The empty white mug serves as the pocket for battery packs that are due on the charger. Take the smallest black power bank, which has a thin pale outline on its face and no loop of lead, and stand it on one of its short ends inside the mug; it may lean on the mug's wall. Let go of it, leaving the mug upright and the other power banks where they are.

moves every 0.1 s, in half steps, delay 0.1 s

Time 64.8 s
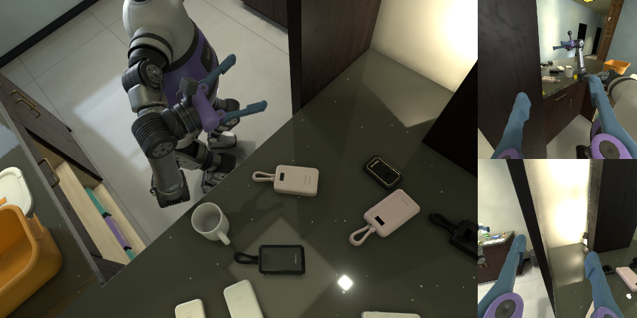C562 R484623356584507554548537421100e415696330 L483629484499507400404471499100e473701564

hold
R500496500 L500496500
R500484500e500484500 L500484500e500484500
R500468500e500468500 L500468500e500468500
R500456500e499456497 L498456499e503456499
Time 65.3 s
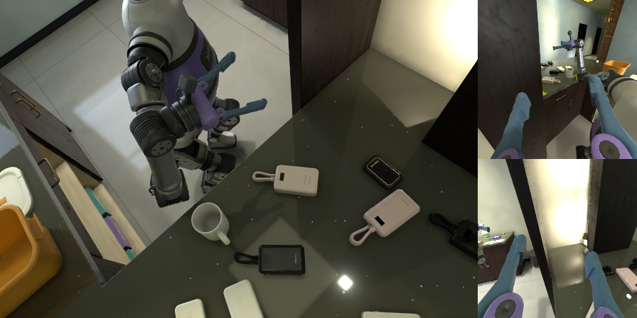C562 R484620356584507554548537421100e415694330 L483626484499507400404471499100e473699564

R500454500e497452496 L498454499e504454500
R500456500e499456497 L500454500e503456499
R500460500e502460501 L502460501e500460500
R500460500e502462501 L500462500e500462500
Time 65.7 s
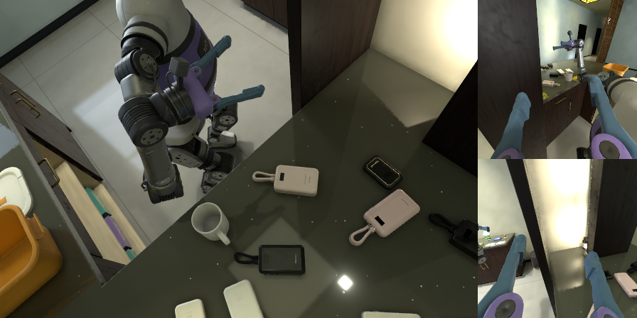C562 R484610356584507554548537421100e415684329 L483616484499507400404471499100e474689564

R500460500e500462500 L500462500e500462500
R500464500e499464502 L500462500e500462500
R500464500e499464502 L500464500e497464501
R500468500e502468505 L500468500e495468502
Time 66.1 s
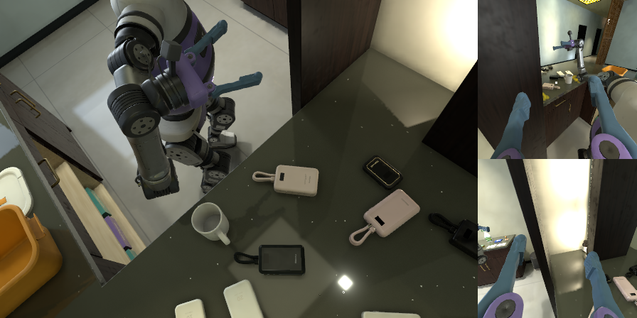C562 R484601356584507554548537421100e415675329 L483607484499507400404471499100e474680564

R500482500e502482505 L500482500e493480501
R500496500
hold
hold
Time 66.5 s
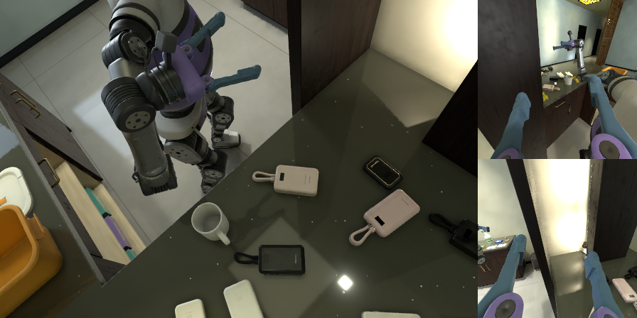C562 R484598356584507554548537421100e415671330 L483604484499507400404471499100e473676564

hold
hold
R513514498500506504500
R527534497497512510500
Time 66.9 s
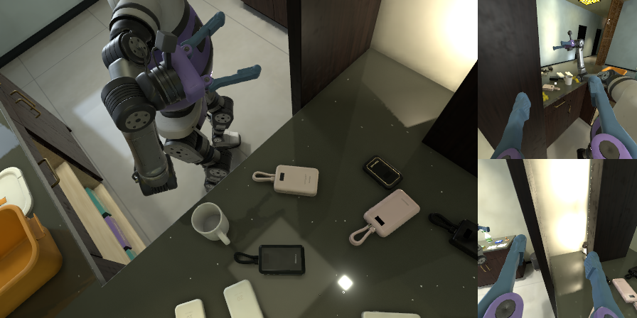C562 R484598356584507554548537420100e415671330 L483604484499507400404471499100e473676564

R542552498496518516500
R555566496495524520497
R560574495495526520500
R561578493496528523496
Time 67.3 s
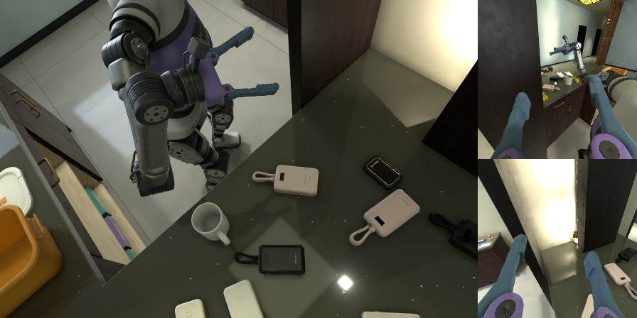C562 R494611355589520540530540413097e412673330 L483604484499507400404471499100e473676564

R563578494495530525500
R560576495493530524500
R560578495494528522500e498468487
R562578496496528523500e508460486
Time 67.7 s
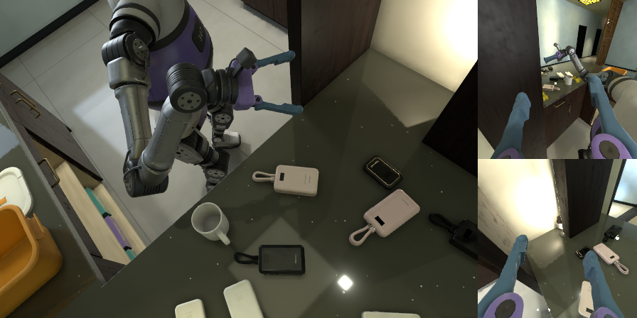C562 R508629354591538519503539408096e408669328 L483604484499507400404471499100e473676564

R563578494496530523500e519454487
R559578492494530522497e539472499
R559578492494528522500e565504516
R559578492495528525500
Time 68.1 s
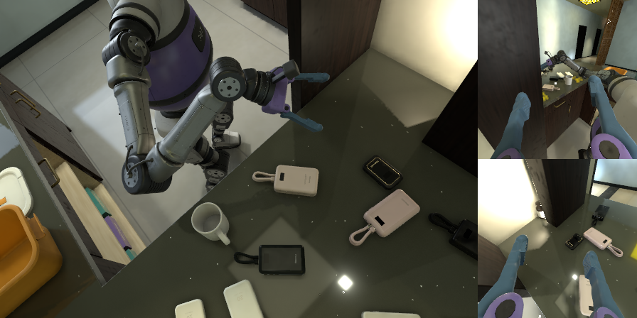C562 R522647352584554498476534409096e413662326 L483604484499507400404471499100e473676564

R561578493495528525500
R560576495494528522500
R557578493494530522500
R556578490493530524497
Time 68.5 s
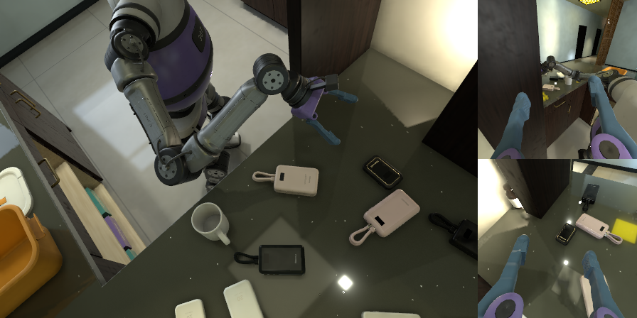C562 R535664350570568479451524416093e431667334 L483604484499507400404471499100e473676564

R557580488493530524500
R554580489496528523500e568498550
R551578487496526523500e561476539
R544570483495526520500e557464534
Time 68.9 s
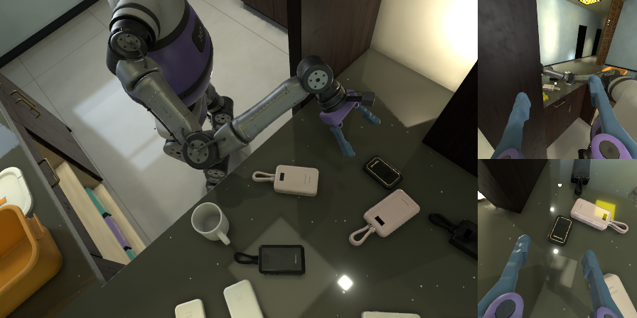C562 R548682348550578463431510428090e447669345 L483604484499507400404471499100e473676564

R531554481496522516500e543468529
R520538484496514511500e531476522
R510520490e515490511
R504506497500502500500e503496502
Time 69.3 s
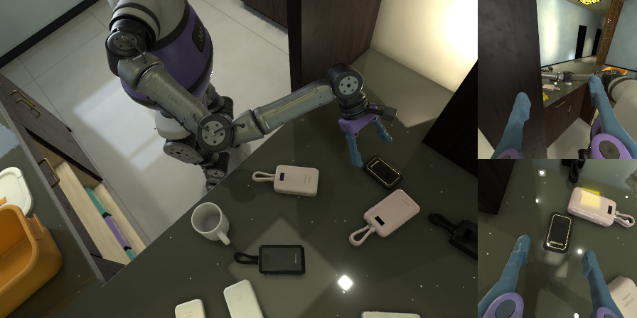C562 R554693344535582454421500439090e457663351 L483604484499507400404471499100e473676564

Re500500500
R500498500
hold
R501500498
R502510492
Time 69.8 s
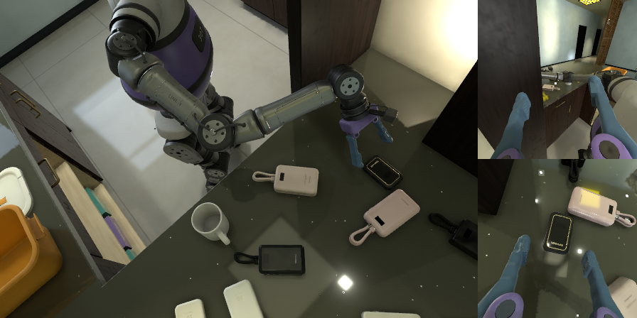C562 R554694344535582454421500439090e458663351 L483604484499507400404471499100e473676564

R507520488
R512528484
R513530482
R511528485
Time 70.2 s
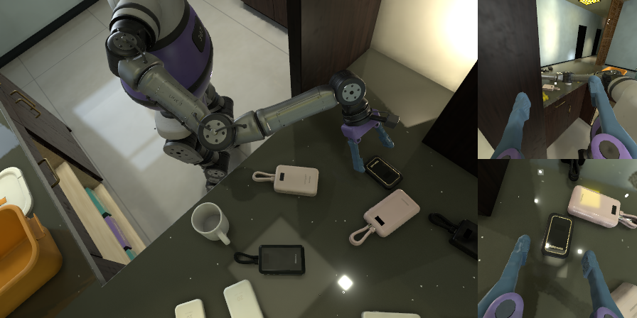C562 R556697341535582454421500439090e458663352 L483604484499507400404471499100e473676564

R509524489
R508518491
R507514492e503496502
R503508495e505492498
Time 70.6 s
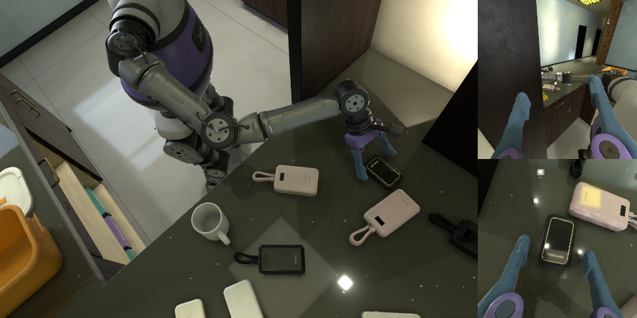C562 R558703338535582454421500439090e459664354 L483604484499507400404471499100e473676564

hold
hold
R500500500500500500460
R500500500500500500460
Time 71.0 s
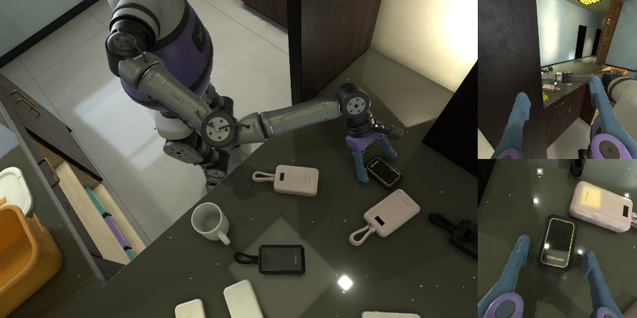C562 R558704338535582454421500439090e459663354 L483604484499507400404471499100e473676564

R500500500500500500460
R500500500500500500468
hold
hold
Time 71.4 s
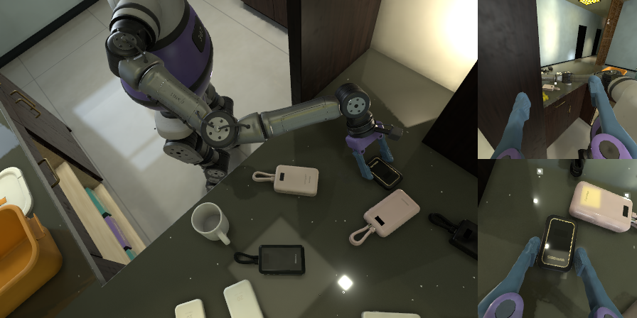C562 R558704338535582454421500439059e459663354 L483604484499507400404471499100e473676564

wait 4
R500480500
R500462500502500501500
R499454502509506500500
R496456503518510501500
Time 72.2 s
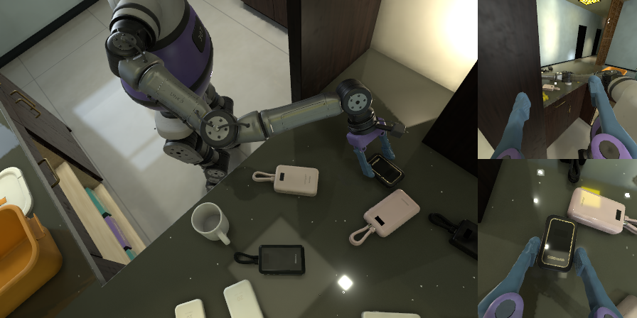C562 R558699338534583455420501440059e459662353 L483604484499507400404471499100e473676564

R497460501525514500500
R496468500528518500500
R493470501530518501500
R492470498530518501500
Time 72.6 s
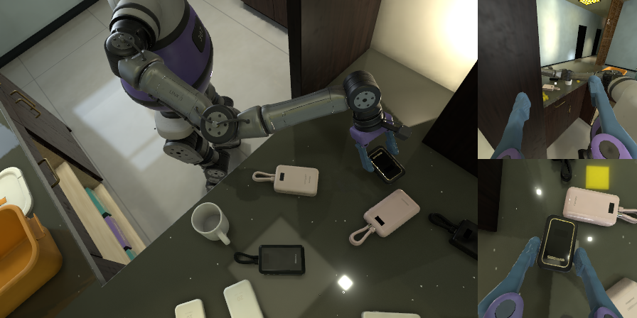C562 R557691338530590469414512451059e462657354 L483604484499507400404471499100e473676564

R490472497530518501500
R489472496530518501500
R485474494530518501500
R482476492531518501500
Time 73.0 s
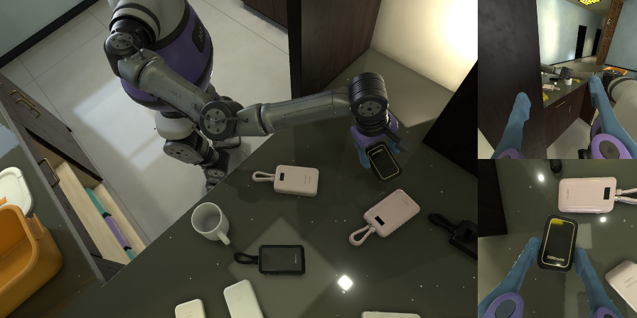C562 R555684337527595486408521467059e463652354 L483604484499507400404471499100e473676564

R481480489531518501500
R479482488530518501500
R477484487530518501500
R477488487530518501500
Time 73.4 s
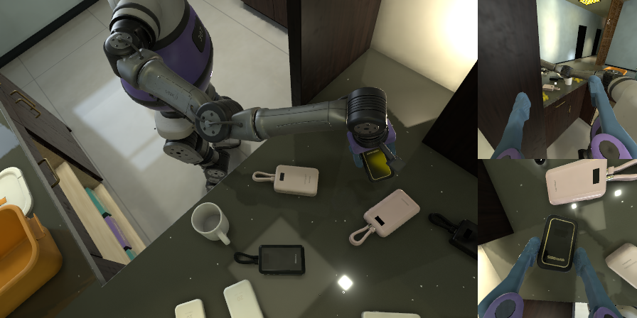C562 R550680335526596506404526486059e462649352 L483604484499507400404471499100e473676564

R476492486530518501500
R474494485531518501500
R474496485531518501500
R474498485530518501500
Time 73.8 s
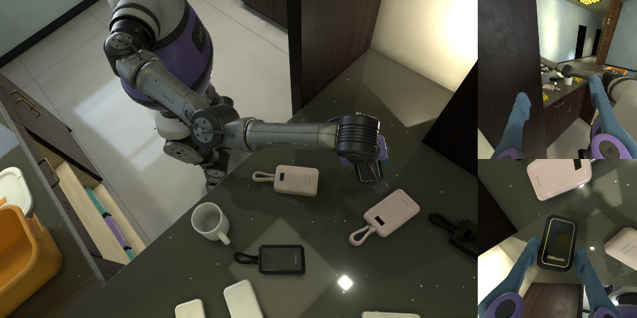C562 R545678332528593525404527507059e459649348 L483604484499507400404471499100e473676564

R476500486530518501500
R476500486531518501500
R476502486531518501500
R475504484530518501500
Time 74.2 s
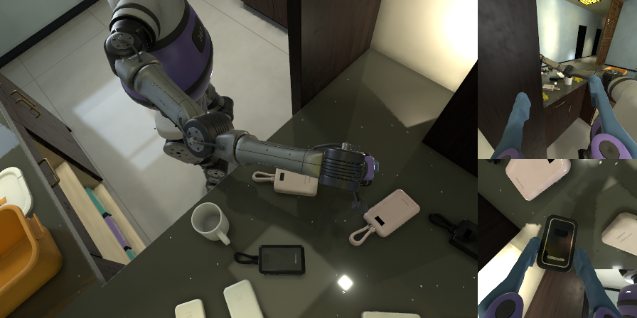C562 R539679329532585542406522526059e454651344 L483604484499507400404471499100e473676564

R477506485530516501500
R478508486530518501500
R479512488531518501500
R481516489531518501500
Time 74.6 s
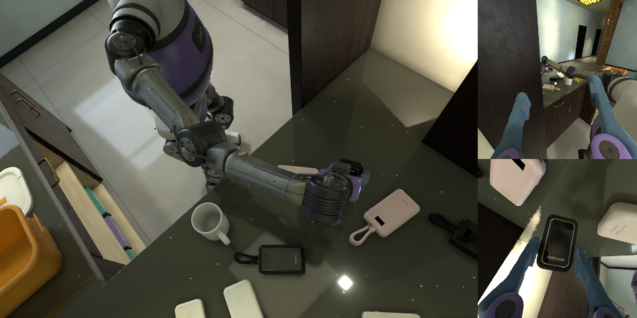C562 R534680325539574556411514543059e449655341 L483604484499507400404471499100e473676564

R486520492530518501500
R491520495525516500500
R495518497521512500500
R498514499514508499500
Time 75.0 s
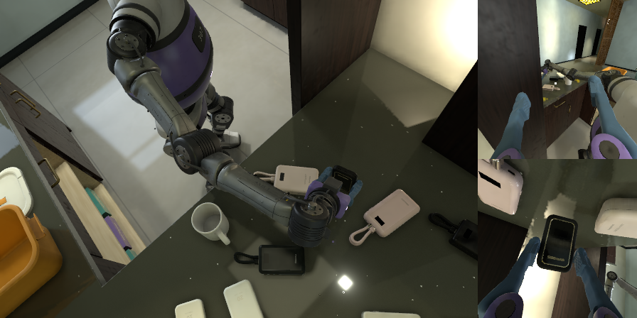C562 R531685324546561565417503556059e445661339 L483604484499507400404471499100e473676564

R500506500507504499500
hold
hold
hold
R500506500501500503500
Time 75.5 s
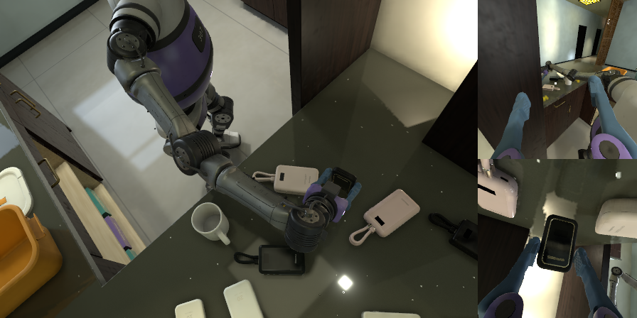C562 R531686324548557566419501559059e444662339 L483604484499507400404471499100e473676564

R498512499
R498516499
R499518497499502502500
R499516497
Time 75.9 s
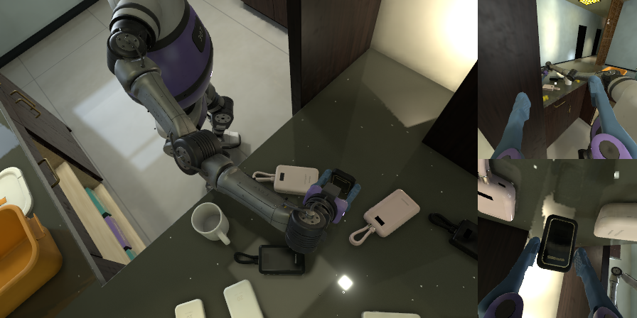C562 R531688324547558566419499559059e444662339 L483604484499507400404471499100e473676564

R498514499
R500508500
hold
hold
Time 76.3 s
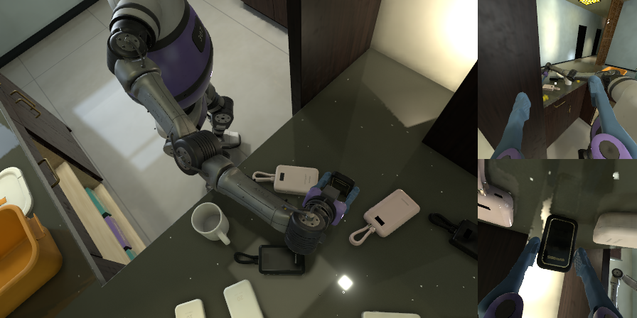C562 R531692323548558566419499559059e444663340 L483604484499507400404471499100e473676564

hold
R500500500
R500502500500500500525
hold
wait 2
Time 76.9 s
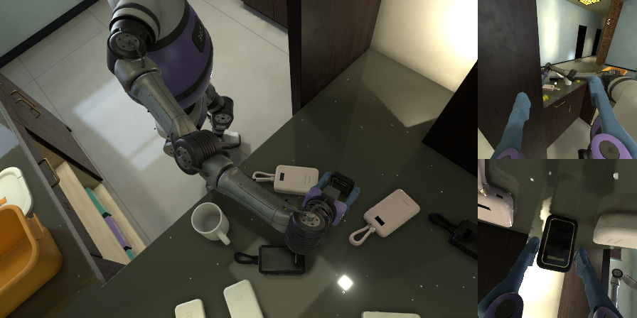C562 R531692323548558566419499559069e444663340 L483604484499507400404471499100e473676564

R498498499
R489488487
R482478474500498500500
R479476472492492498500
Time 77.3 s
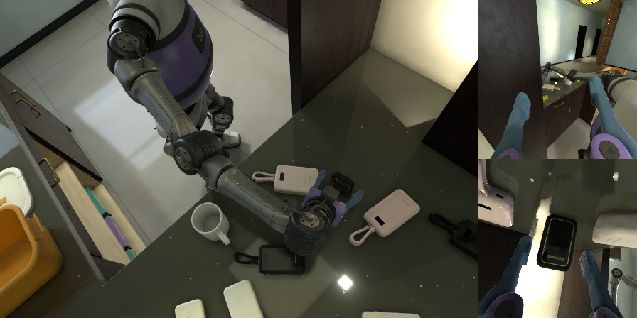C562 R530691322548558566419499559084e444662339 L483604484499507400404471499100e473676564

R481480476483486497500
R486486481477480496500
R490488485472478496500
R492488489472476496500
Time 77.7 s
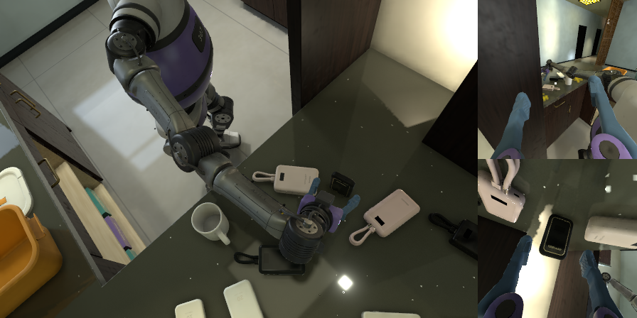C562 R526686317542565564414507550084e446655338 L483604484499507400404471499100e473676564

R491488491472476496500
R492486493472476496500
R494484494471476495497
R499482497472478493500
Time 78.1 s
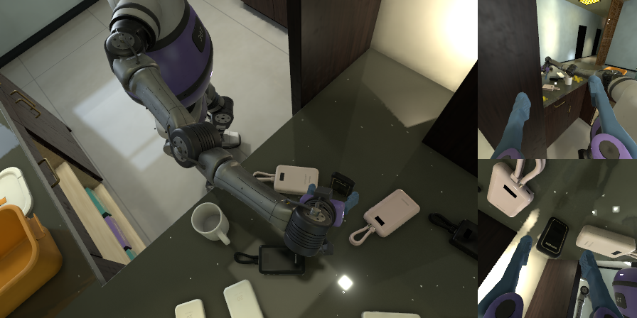C562 R524683315533576555407518531084e447650338 L483604484499507400404471499100e473676564

R499486502472478496500e502508501
R502486505472476496495e503508504
R507486508473476494493e498502499
R505488507472476496500
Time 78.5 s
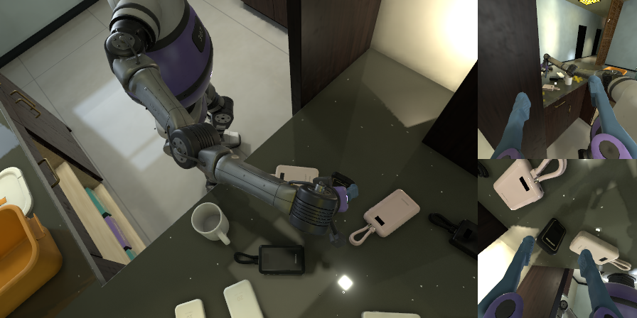C562 R524680315528586543404527508077e446652338 L483604484499507400404471499100e473676564

R506490510472476496496
R507490513473476494500
R508492511473478494497
R508492511472478496500
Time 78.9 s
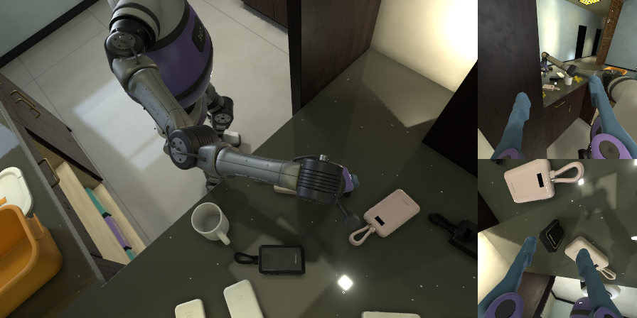C562 R525677317524593528406529484070e445652337 L483604484499507400404471499100e473676564

R508492514474476497496
R508492514475476495500
R508492511473476494497
R506492510473476494500
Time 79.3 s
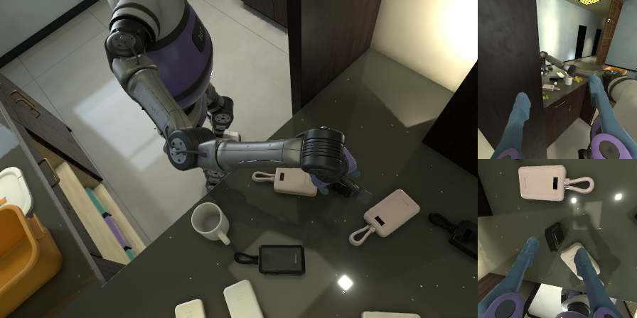C562 R527675320523596513411527462063e444653337 L483604484499507400404471499100e473676564

R506494515473476494496
R505496516472478496500
R505498516472478496497
R503500515473476494500
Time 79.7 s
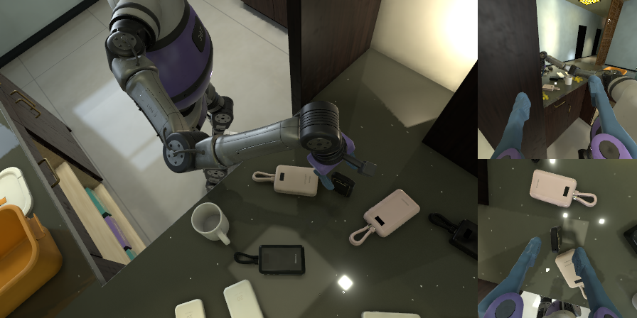C562 R528674323526596496421519441056e442654335 L483604484499507400404471499100e473676564

R498504515473476494496
R495506513475478495500
R495506509477480496497
R496508507480482498500
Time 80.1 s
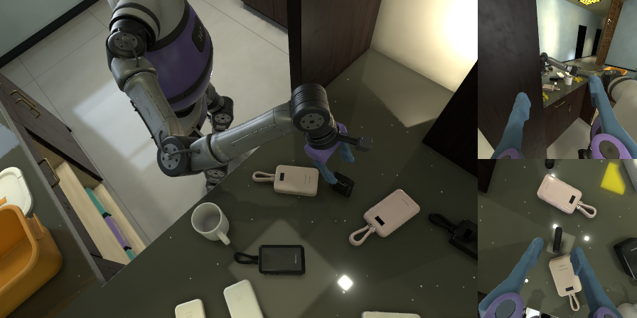C562 R528675326532593481434508426049e437656333 L483604484499507400404471499100e473676564

R495506504488488498500
R498504503494494499500
hold
hold
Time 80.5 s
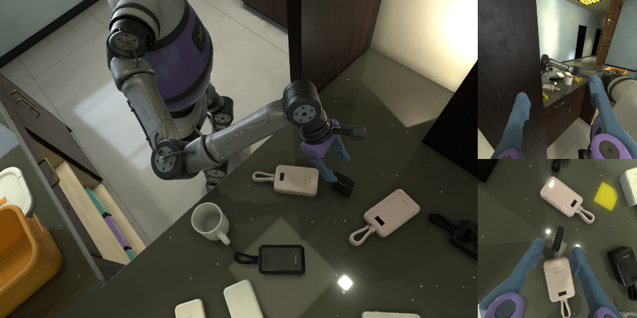C562 R528676327535590474441500419046e434656332 L483604484499507400404471499100e473676564

hold
R506516494
R511534488
R517544486
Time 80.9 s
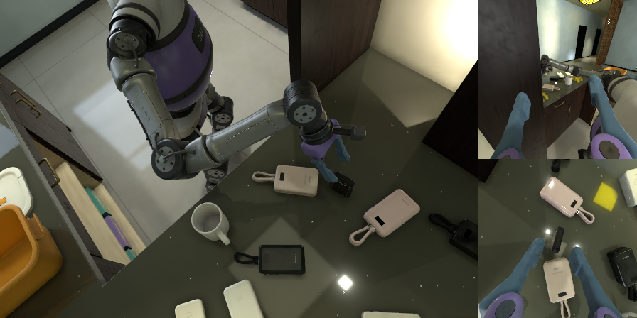C562 R528677327535590474441500419046e434657332 L483604484499507400404471499100e473676564

R519544487
R515536490
R509526491
R505514496
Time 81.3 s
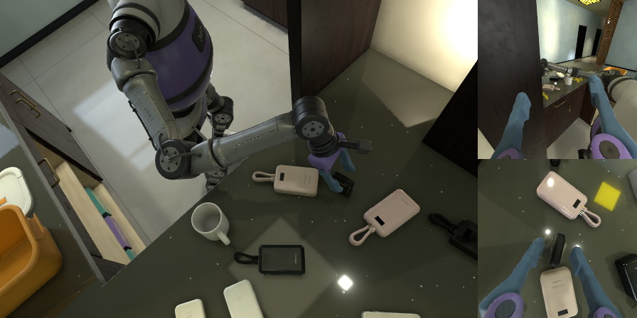C562 R532686324535590475441500419046e435659333 L483604484499507400404471499100e473676564

hold
R500500500
R500500500500500500460
R500500500500500500460
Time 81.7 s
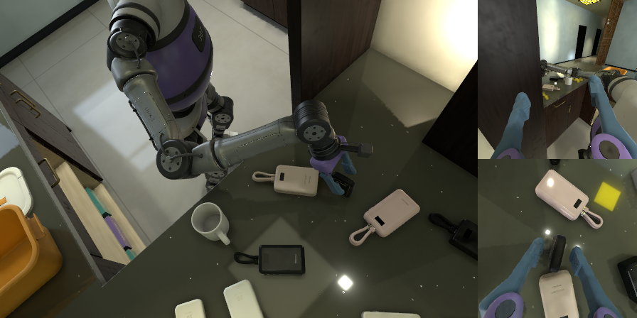C562 R532688323535590474441500419046e436660333 L483604484499507400404471499100e473676564

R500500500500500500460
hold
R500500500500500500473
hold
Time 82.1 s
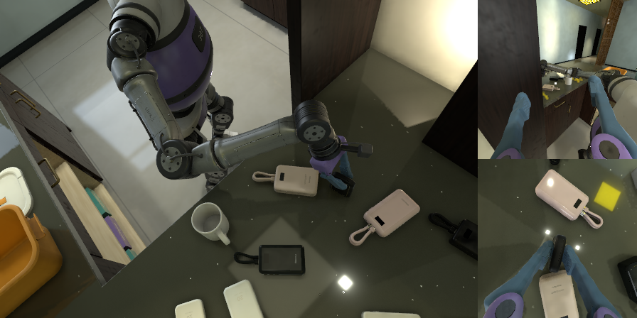C562 R532688323535590474441500419015e436660333 L483604484499507400404471499100e473676564

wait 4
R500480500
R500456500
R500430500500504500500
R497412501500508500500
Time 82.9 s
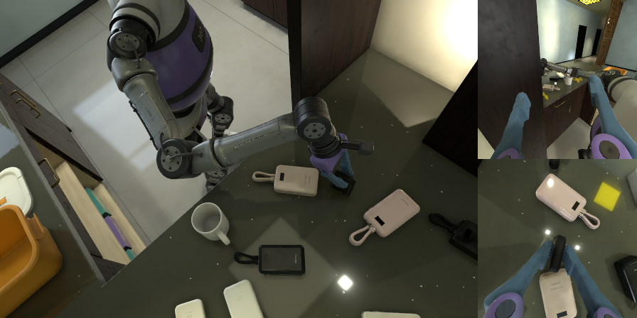C562 R532684323535590474441500419016e437658333 L483604483499507400404471499100e473676564

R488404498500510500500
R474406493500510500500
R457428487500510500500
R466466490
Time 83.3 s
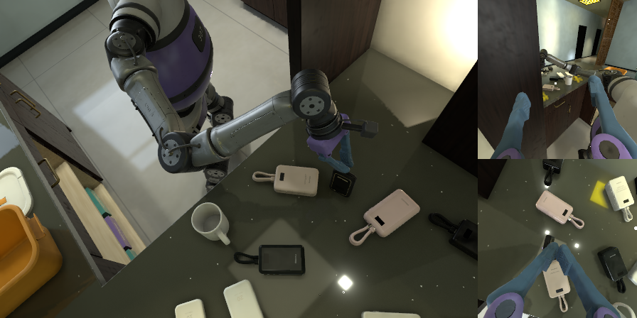C562 R529663323534590472436500423000e440651333 L483604484499507400404471499100e473676564

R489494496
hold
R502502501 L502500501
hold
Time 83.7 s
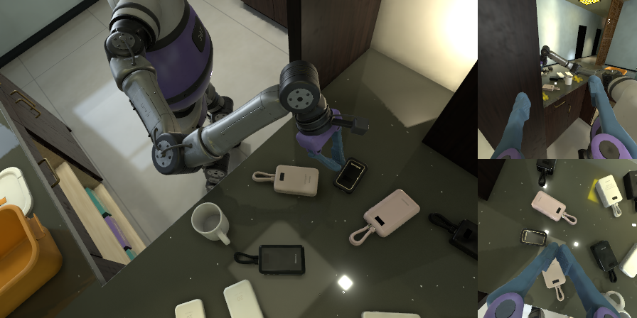C562 R525659321533590471434500425000e438650332 L483604484499507400404471499100e473676564

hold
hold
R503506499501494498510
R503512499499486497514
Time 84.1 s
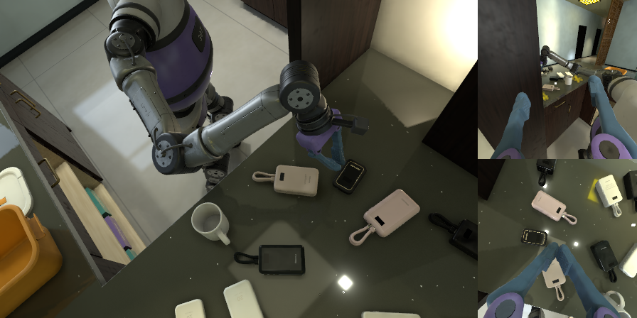C562 R525659322533590471434500425000e438650332 L483604484499507400404471499100e473675564

R504518500500476496500
R506522501500470496507
R507526499501468494500
R509528500501464494507
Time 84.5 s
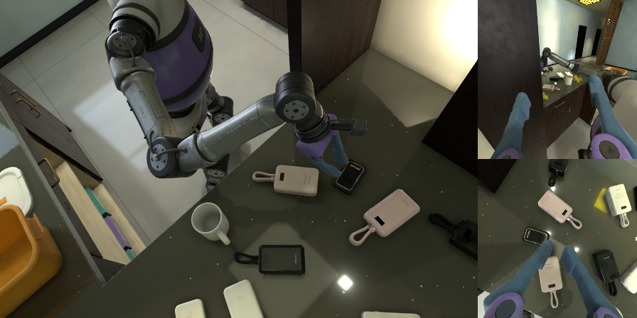C562 R526663322540589477448502415020e434651330 L483604484499507400404471499100e473675564

R508528502501464494500
R508528502501464494506
R507528504501464494500
R507528504501464494507
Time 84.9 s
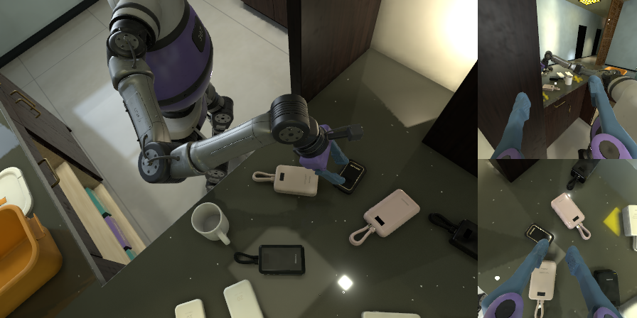C562 R528669322548587490473504404033e428653328 L483604484499507400404471499100e473676564

R507526504501464494500
R507526504501464494507
R507528504501464494500
R509528505501466494507
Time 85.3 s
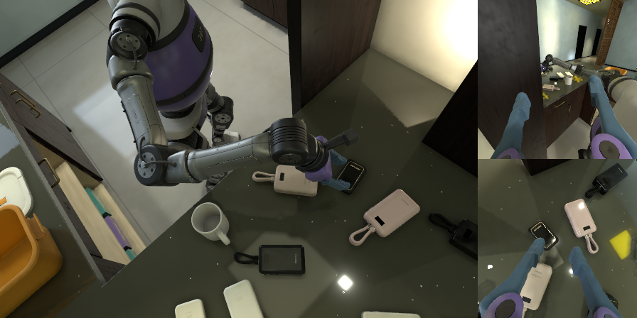C562 R530675323553585505501506400047e425655327 L483604484499507400404471499100e473676564

R509528508499464493500
R508528507499464493507
R508528507501464494500
R507526508501464494507
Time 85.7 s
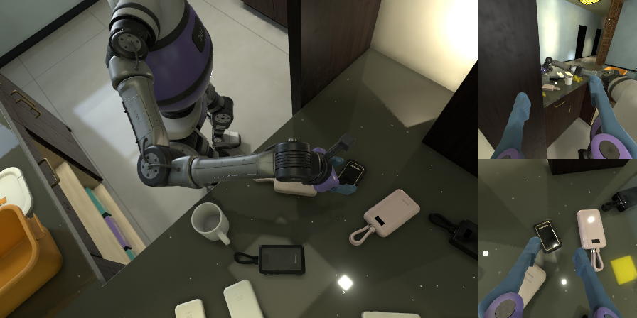C562 R531681324554582520529505404061e426657328 L483604484499507400404471499100e473675564

R509526509501466494500
R509526509500466496507
R508526511498464495500
R509526512499464493507
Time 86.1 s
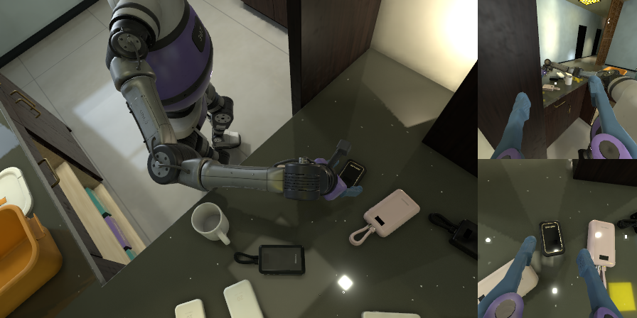C562 R533687326550579535554504416075e431660331 L483604484499507400404471499100e473675564

R508524511501466494500
R508520511500468496507
R506516510499476497500
R504512509499484497500
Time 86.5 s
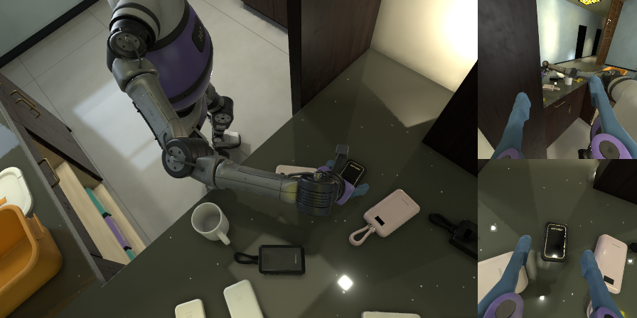C562 R535693329542577548574501433088e440661336 L483604484499507400404471499100e473675564

R503506504499490497500
hold
hold
hold
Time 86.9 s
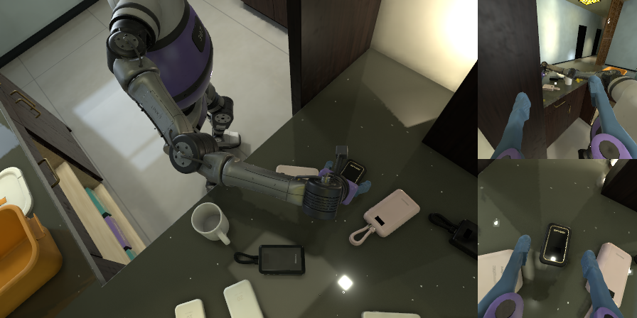C562 R536694330539576551580500440089e443660338 L483604484499507400404471499100e473675564

R506510506
R511520513
R515528518500498500500
R517530519
